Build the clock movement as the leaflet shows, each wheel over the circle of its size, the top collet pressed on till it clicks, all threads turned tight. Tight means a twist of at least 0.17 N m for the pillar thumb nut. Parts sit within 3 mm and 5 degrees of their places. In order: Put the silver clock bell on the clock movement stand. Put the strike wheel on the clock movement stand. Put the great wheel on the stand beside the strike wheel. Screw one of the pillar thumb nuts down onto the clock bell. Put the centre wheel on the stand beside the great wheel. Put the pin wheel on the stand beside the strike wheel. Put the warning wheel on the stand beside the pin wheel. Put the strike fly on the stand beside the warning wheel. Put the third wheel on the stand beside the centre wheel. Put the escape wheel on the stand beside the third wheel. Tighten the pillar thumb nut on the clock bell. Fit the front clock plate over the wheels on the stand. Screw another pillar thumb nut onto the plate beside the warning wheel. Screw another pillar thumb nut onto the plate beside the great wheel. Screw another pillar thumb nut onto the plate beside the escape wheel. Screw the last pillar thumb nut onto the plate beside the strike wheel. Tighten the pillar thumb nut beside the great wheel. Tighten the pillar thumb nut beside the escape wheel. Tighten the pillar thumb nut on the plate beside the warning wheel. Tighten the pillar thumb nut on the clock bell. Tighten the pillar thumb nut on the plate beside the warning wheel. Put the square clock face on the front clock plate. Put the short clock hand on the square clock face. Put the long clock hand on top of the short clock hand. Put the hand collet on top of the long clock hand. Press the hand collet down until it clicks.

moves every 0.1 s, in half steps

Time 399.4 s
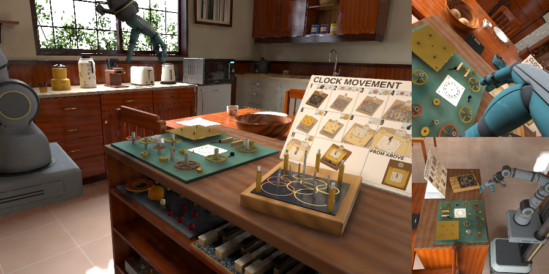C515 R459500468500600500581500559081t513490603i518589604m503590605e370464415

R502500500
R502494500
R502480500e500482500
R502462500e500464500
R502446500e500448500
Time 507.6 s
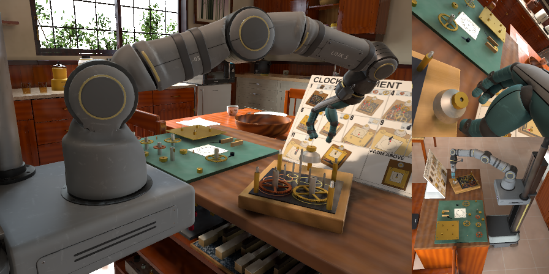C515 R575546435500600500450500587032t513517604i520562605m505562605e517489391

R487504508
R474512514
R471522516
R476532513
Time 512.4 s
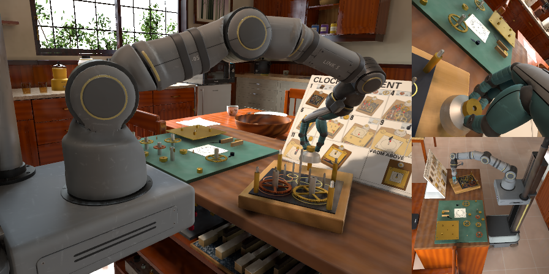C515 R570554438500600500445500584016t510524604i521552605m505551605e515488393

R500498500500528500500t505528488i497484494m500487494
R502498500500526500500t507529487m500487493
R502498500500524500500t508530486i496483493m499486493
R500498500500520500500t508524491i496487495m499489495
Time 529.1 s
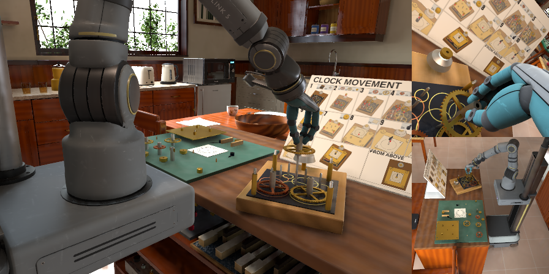C515 R552541408501600505592497540005t512530604i520548605m505547605e467448379

hold
hold
hold
hold
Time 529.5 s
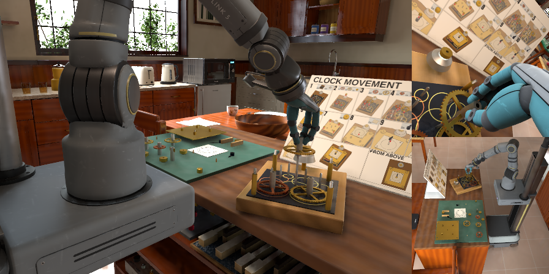C515 R552541408501600505592497540005t512530604i520548605m506547605e468448379

R500512500t502508498m499496499
R500526500
R500538500
R502544500
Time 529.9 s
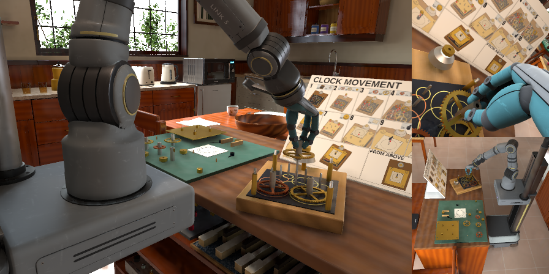C515 R552544408501600505592497540005t513530605i520548605m505546605e469449381

R502546500
R502546500500498498500
R502546500t501508497m501498499
R502546500
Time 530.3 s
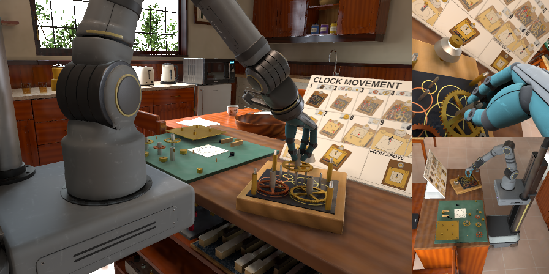C515 R552551408502600505591496541005t513530605i520548605m505546605e473451387

R502544500
R502542500
R502530500
hold
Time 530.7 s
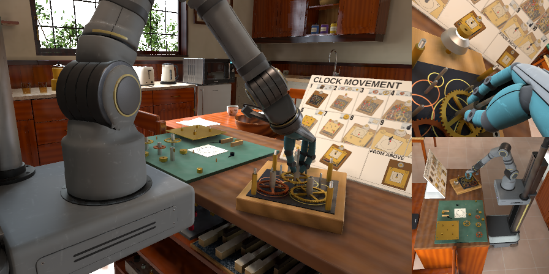C515 R552558408502600505591496541005t513529604i520548605m506546605e476454394

hold
hold
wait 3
R502502500
R502506500
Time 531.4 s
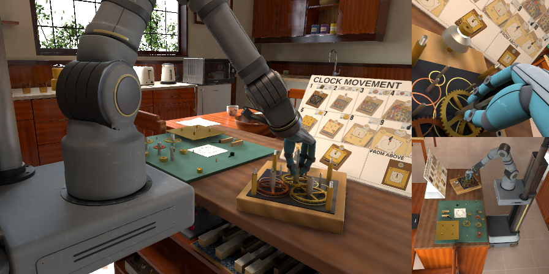C515 R552559408502600505591496541005t513529604i520548605m506546605e477455395

R502512500500502500500
hold
R500508500
hold
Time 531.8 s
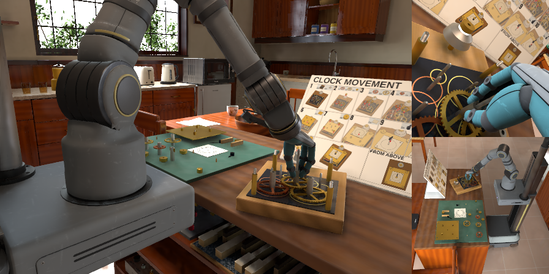C515 R552560408502600505592496540005t513529604i520548605m506546605e477456397

hold
hold
Rt500508498i500496499
Rt500504499i500498499m500499499
Rt500499500i499500500m500501500
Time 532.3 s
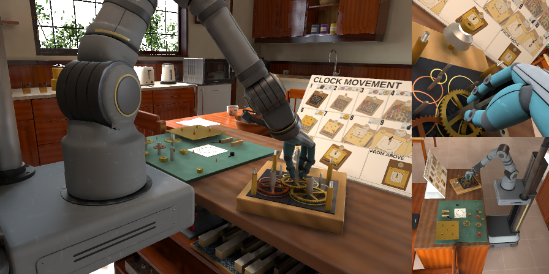C515 R552560408502600505592496540006t513529604i520548605m506547605e477456397

Ri499501500
Rt500498500i499502500m500502500
Rt500498500i500503500m500503500
R502500500t500497500i500504500m500504500
hold
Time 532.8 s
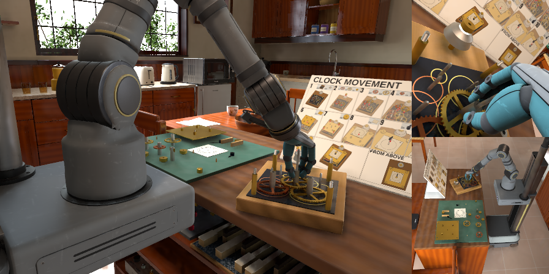C515 R552560408502600505592496540013t513526605i520552605m506550605e478456397

Rt500499500m500504500
hold
hold
R500488500500500502500
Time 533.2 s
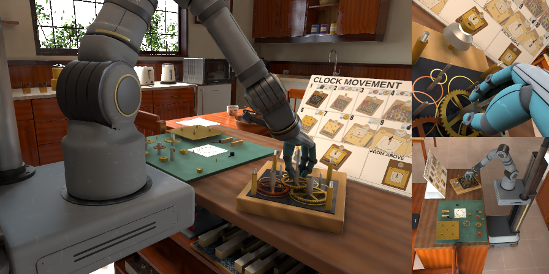C515 R552560408502600505592496540016t512525605i520553606m506553605e478456397

R500468500
R500442500
R500422500e461464424
R502410500e453468418
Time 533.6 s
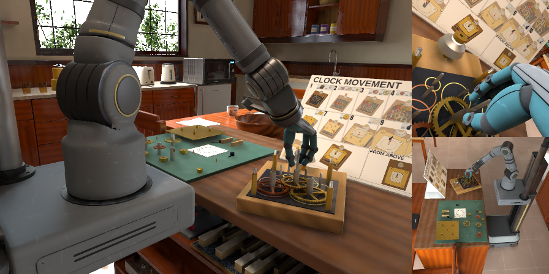C515 R552552408501600505592497540016t512525605i520553606m506554605e474452389

R502410500
R502422498
R502434498500500500500
R500446500
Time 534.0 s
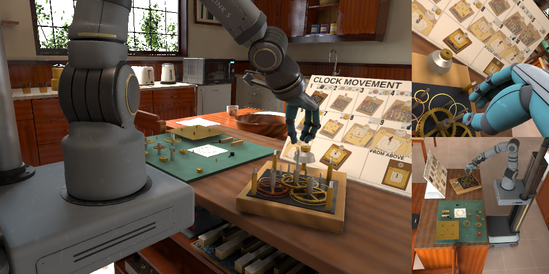C515 R552539408502600506591496540016t512525605i520553606m506554605e468448377

R500450500
R502448498
R499444504498500500500
R478436529498492500500
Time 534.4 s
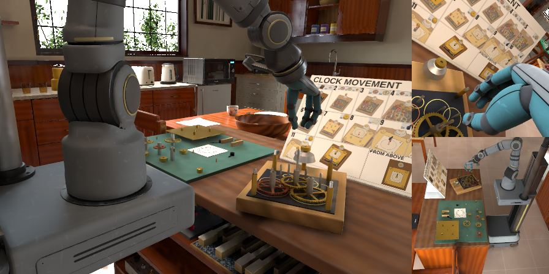C515 R552531409501600506591496541016t512525605i520553606m506554605e466448366

R453432562498484500500
R426454592498474500500
R409486614498468500500
R399516625500464500500
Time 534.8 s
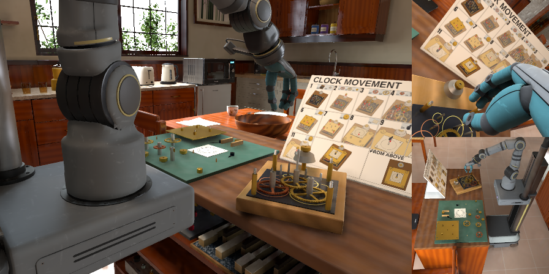C515 R541525423501600505585497553016t512525605i520553606m506554605e462448361

R396528631500464500500
R392534630500464500500
R390534630500464500500
R389534627500462500500
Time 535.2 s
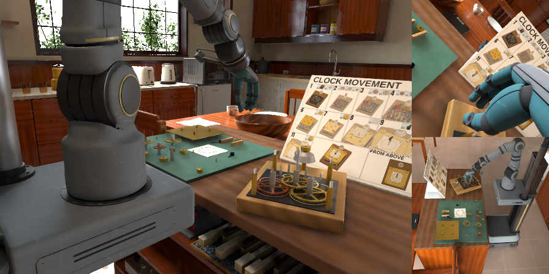C515 R524530443501600504573496568016t512525605i520553606m506554605e462447367

R387534625500462500500
R385534623500462500500
R383536623500462500500
R380536620502462500500
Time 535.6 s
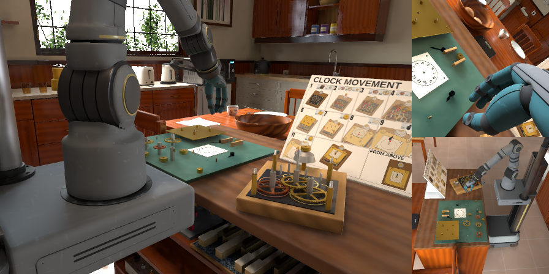C515 R506535463500600504557497582016t512525605i520553606m506554605e463448377

R378536618502460500500
R377536614502460500500
R375536611500460498500
R371536607500460498500
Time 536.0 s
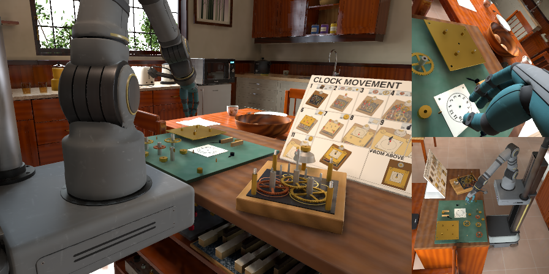C515 R486541481500600504538496592016t512525605i520553606m506554605e462450390

R368536602500460500500
R363536595502460500500
R362538591502460500500e473540577
R358538589502458500500
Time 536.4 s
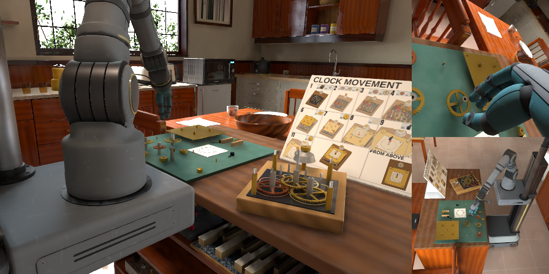C515 R467546495500600504520496598016t512525605i520553606m506554605e459456403

R358538587500458500500
R363536583500460500500
R374536577500464500500
R403538559502472500500
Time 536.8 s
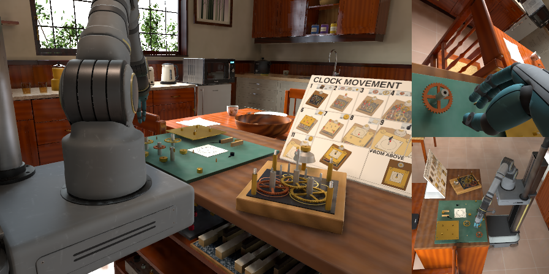C515 R442553510499600503496497600016t512525605i520553606m506554605e455465415

R438542538502480500500
R471532518
hold
hold
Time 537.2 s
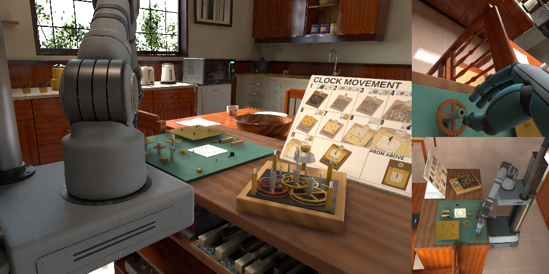C515 R436558514499600503490497599016t512525605i520553606m506554605e454470420

hold
hold
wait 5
R504510501t500497500i500504500m500503500
R504522503
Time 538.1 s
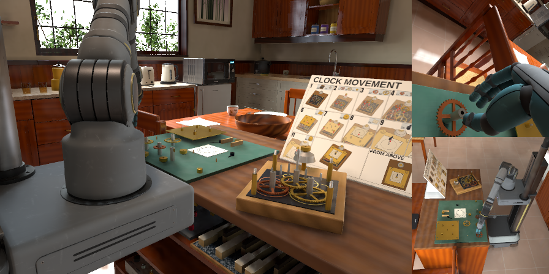C515 R436558514499600504490496599016t512525605i520554606m506554605e454471420

R504532503
R502534502
R502534500
R502528500
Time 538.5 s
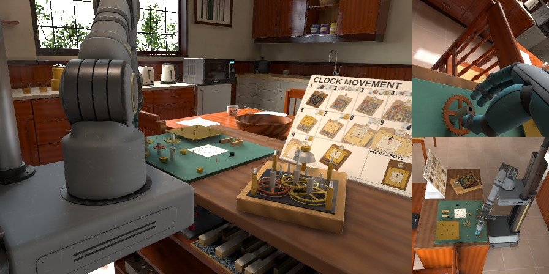C515 R437564514499600504490496599022t512522605i520557606m506556605e453473423

R502520500
hold
hold
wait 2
Rt500506500i500494500m500495500
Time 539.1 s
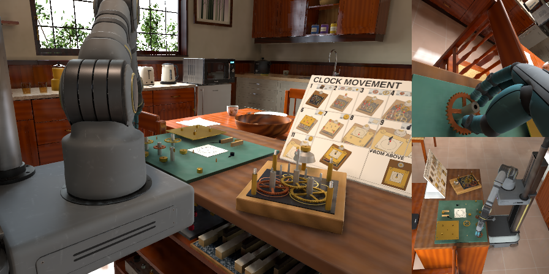C515 R437566514499600504490496599022t512522605i520557606m506556605e453475424

hold
Rt500506500i500494500m500495500
Rt500505500i500494500m500495500
Rt500505500i500494500m500495500
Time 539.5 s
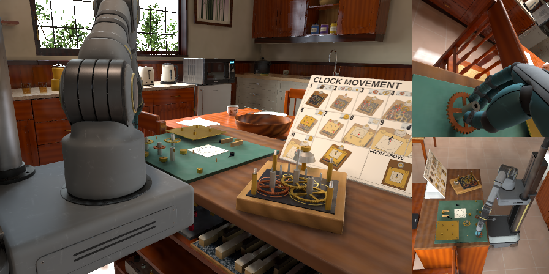C515 R437566514499600504490496599010t512528605i520550606m506551605e453475424

Rt501500500i500494500m500495500
Rt500500499i500499499m500494499
Rm500494500
Rt501506499i499496499m500499500
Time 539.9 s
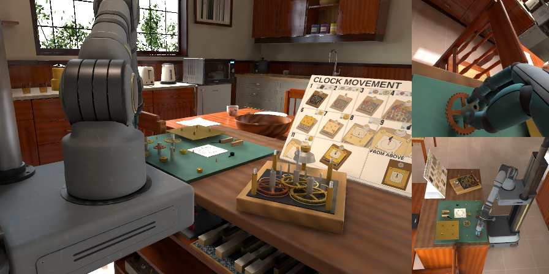C515 R437566514499600504490496599007t512527605i520548606m506545605e453475424

Rt501511498i499493499m499500499
Rt501510498
Rt501508498m499499499
Rm500499499
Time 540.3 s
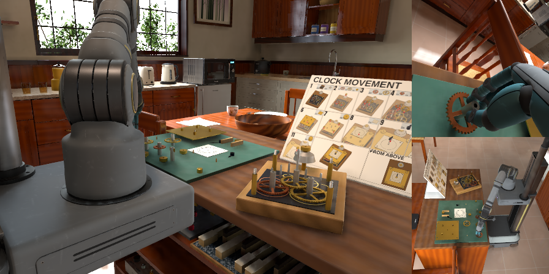C515 R437566514499600504490496599004t511530605i521548607m505545605e453475424

Ri498493497
Rt503506498
hold
R502496498t503507498
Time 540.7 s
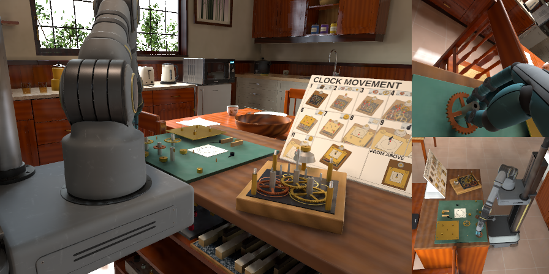C515 R437566514499600504490496599004t511529605i521547606m505544604e453475424

R502480498t503508498
R502454498
R502416498
R509386493500502498500t504508498i498493498m500499500
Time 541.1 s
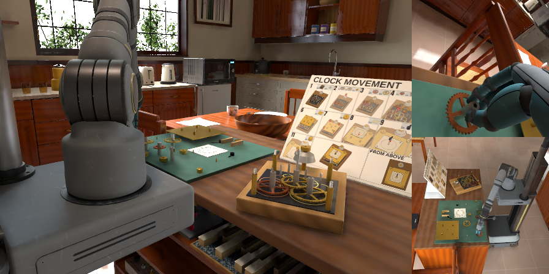C515 R437561514499600504489496599004t511530605i521548606m505544604e454472422

R532376472500504500500t504509498i498492498
R559386444500508500500t504509497i498491497
R589422416500510500500
R608458396500512500500
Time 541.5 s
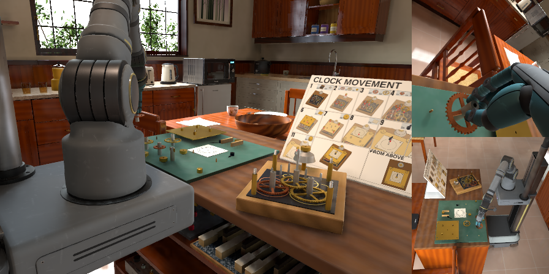C515 R444543508500600504493496600003t512530605i521548607m505544604e458461411

R620484386500514500500
R624496383498514500500
R626500381498514500500
R626502381498514500500
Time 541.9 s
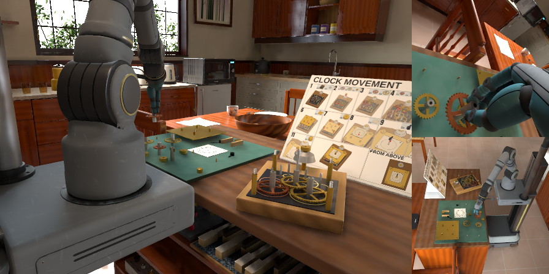C515 R462541490500600504500496600003t512530604i521548606m505544604e465453396

R626502381498514500500
R627502379498514500500e504478416
R627502379498514500500e482482427
R624502381500514500500
